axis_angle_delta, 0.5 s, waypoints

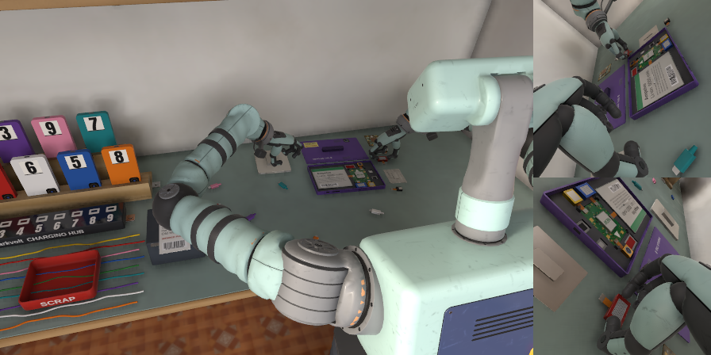R 643 -194 5, 0 0 -100, 15 99 -1, 15, tips 14 20 91, 14 58 91, 6 36 58. L 611 125 71, 4 -17 -98, -25 95 -18, 19, tips 14 -17 90, 14 -62 91, 6 -37 62. Base. Camera -170 377 683, 75 -19 -63, -23 -97 1

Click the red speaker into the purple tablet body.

right position: -0.5 4.3 2.1; rotation: 0.74 -0.07 0.67 0.7; gripper: 0.0; thumb: 0.1 0.8 -0.3; index: 0.1 -0.8 -0.3; middle: 0.0 0.1 -0.3
left position: 0.0 0.0 0.0; rotation: 0.87 -0.37 -0.32 0.2; gripper: 1.9; thumb: 0.0 0.0 0.0; index: 0.0 0.0 0.0; middle: 0.0 0.0 0.0
base: 0.0 0.0 0.0
